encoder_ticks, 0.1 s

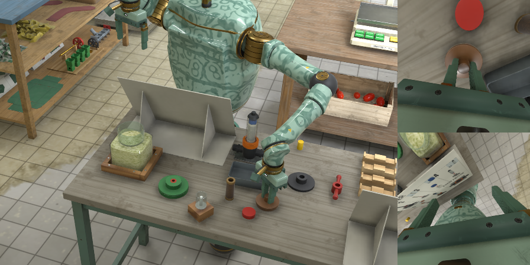R joints 143 29 -95 103 -91 119 -145, 400 -98 1173, 0 0 -100, 0 -100 0, 110. L joints 107 81 -116 88 116 -83 11, 439 542 831, 0 0 -100, -34 -94 0, 23. Torso joints 263. Base. Camera 1589 1124 2009, -64 -49 -59, -62 78 3
3671,2376,963,3221,1011,3400,393,110,3261,2964,733,3047,3365,1103,2171,23,263,0,0,2048

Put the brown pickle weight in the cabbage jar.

3672,2377,963,3223,1011,3400,393,110,3278,2974,745,3059,3373,1068,2188,0,263,0,0,2048
